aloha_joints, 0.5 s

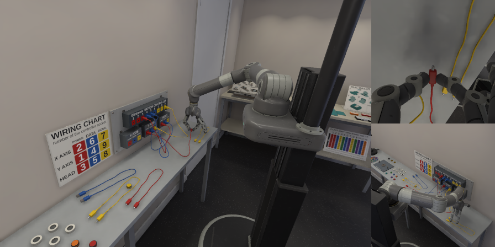R joints 86 86 64 92 114 -75 19, 480 -398 893, 0 -1 -100, -99 -11 0, 10, tips 0 -19 176, 30 103 173, 0 15 178, -30 103 172. Torso joints 949. Base. Camera 250 907 1523, 19 -89 -41, -97 -23 6
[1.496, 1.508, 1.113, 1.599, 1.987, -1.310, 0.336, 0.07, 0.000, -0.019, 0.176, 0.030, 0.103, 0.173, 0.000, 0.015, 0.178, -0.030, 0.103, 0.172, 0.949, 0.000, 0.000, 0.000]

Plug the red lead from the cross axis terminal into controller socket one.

[1.494, 1.262, 1.204, 1.876, 2.086, -1.421, 0.405, 0.00, 0.000, -0.011, 0.173, 0.030, 0.094, 0.176, 0.000, 0.003, 0.173, -0.030, 0.094, 0.176, 0.947, 0.000, 0.000, 0.000]
